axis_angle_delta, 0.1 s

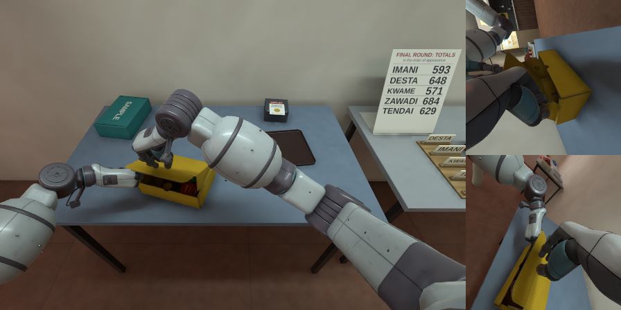R 619 125 224, 15 -9 -98, 44 90 -1, 17, tips 21 39 153, 30 76 154, 6 77 154. L 707 221 117, 80 -38 -46, 42 91 -1, 2, tips 22 -41 152, 29 -58 153, 6 -69 150. Base. Head -10 47. Camera 130 -14 750, 67 -12 -73, -17 -98 0

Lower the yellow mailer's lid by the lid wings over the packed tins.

right position: -0.1 0.0 -0.2; rotation: 0.36 -0.93 -0.06 0.3; gripper: 1.8; thumb: 0.0 0.0 0.0
left position: 0.0 0.0 -0.1; rotation: 0.92 0.09 -0.37 0.2; gripper: 0.0; thumb: 0.6 -2.3 -0.9; index: -0.1 2.2 -1.2; middle: 0.0 0.0 0.0
base: 0.0 0.0 0.0
